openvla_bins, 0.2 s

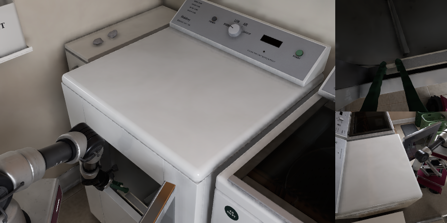R -212 358 1717, 42 38 82, 69 45 -56, 27. Camera 1763, 0 -77 -63

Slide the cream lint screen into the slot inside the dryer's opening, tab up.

127 139 136 128 128 128 0
